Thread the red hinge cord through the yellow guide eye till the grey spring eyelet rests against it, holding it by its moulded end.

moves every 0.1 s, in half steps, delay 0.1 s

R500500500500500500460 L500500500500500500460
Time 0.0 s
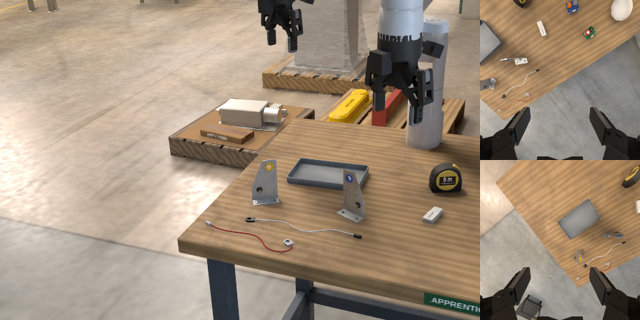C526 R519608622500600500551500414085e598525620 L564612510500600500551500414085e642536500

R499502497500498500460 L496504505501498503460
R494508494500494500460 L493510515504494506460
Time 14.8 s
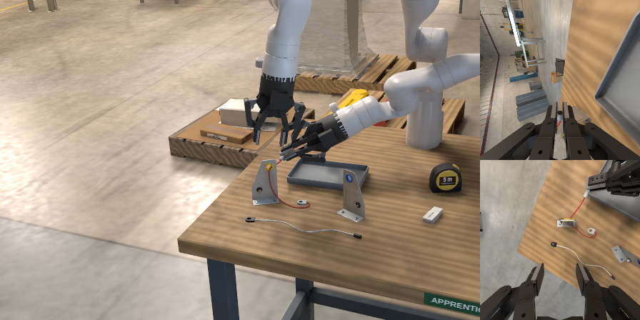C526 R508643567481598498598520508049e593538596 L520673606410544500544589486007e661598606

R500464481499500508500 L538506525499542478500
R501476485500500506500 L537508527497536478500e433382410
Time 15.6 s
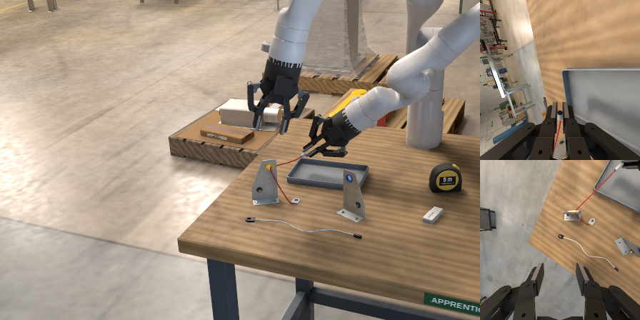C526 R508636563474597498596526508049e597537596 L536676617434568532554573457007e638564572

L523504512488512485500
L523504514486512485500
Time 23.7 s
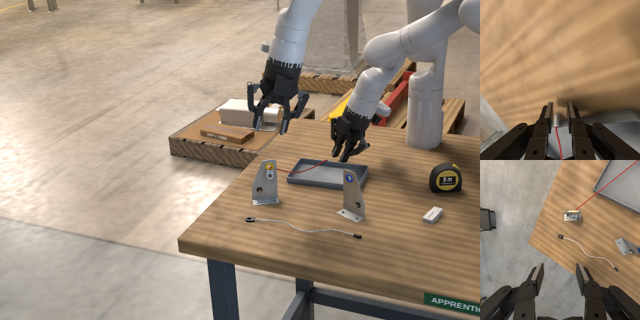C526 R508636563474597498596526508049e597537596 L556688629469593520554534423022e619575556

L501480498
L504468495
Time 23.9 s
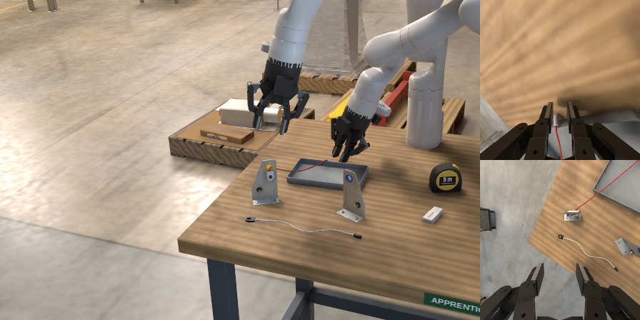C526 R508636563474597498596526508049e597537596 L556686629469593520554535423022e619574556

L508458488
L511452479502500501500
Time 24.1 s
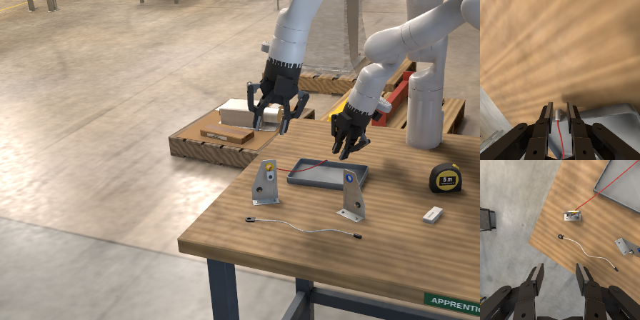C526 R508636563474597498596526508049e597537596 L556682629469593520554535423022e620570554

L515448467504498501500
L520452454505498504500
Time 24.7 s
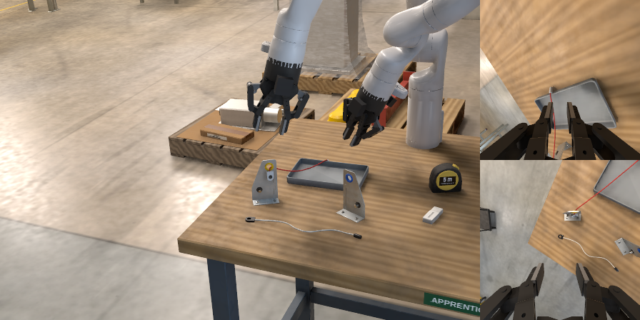C526 R508636563474597498596526508049e597537596 L562668615465590525553541426022e628552540

L504490487502500501500
L503496492
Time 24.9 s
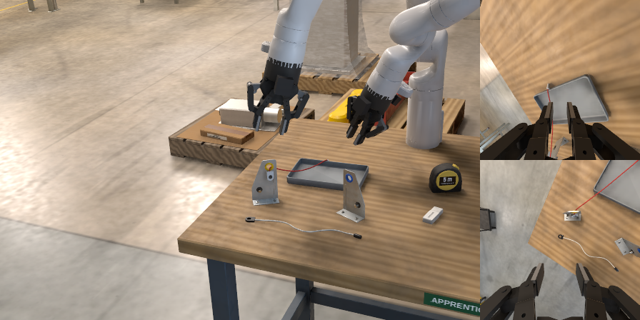C526 R508636563474597498596526508049e597537596 L563667613464590526553542426022e629551538

L501498498
hold
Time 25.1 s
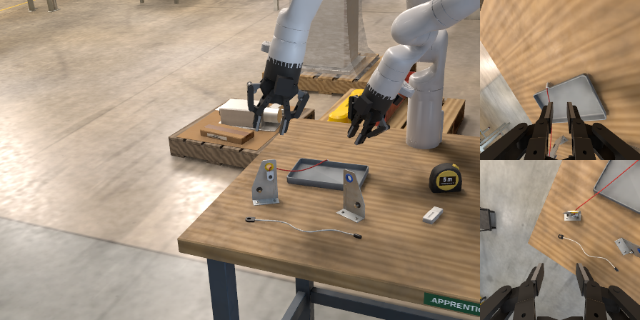C526 R508636563474597498596526508049e597537596 L564666613464590526553542426022e629550538

hold
hold
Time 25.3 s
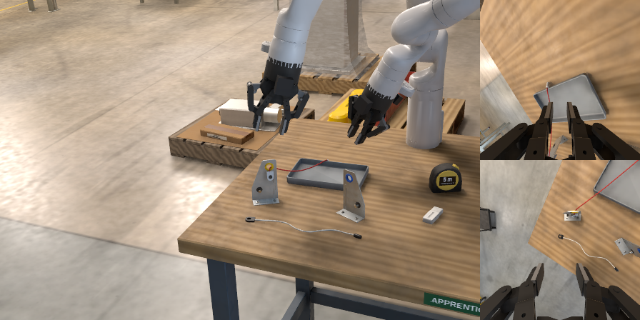C526 R508636563474597498596526508049e597537596 L564666613464590526553542426022e629550538

hold
hold
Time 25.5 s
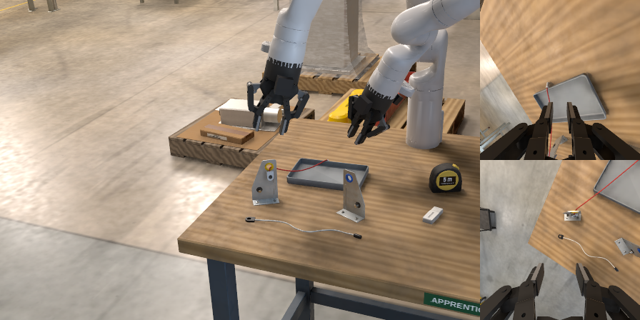C526 R508636563474597498596526508049e597537596 L564666613464590526553542426022e629550538

hold
hold
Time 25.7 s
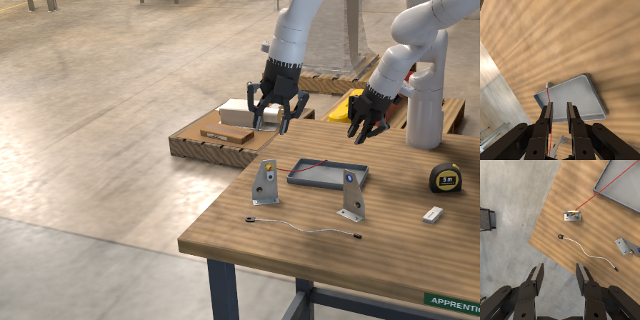C526 R508636563474597498596526508049e597537596 L564666613464590526553542426022e629551538

hold
hold
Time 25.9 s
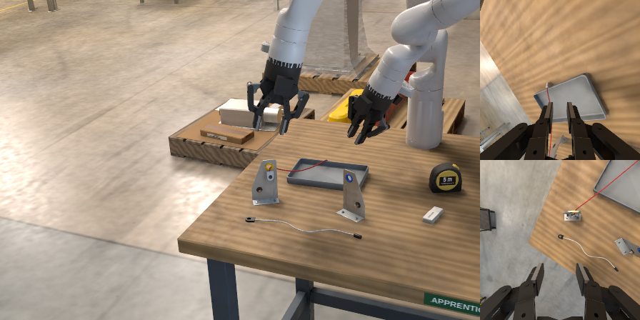C526 R508636563474597498596526508049e597537596 L564666613464590526553542426022e629551538

done
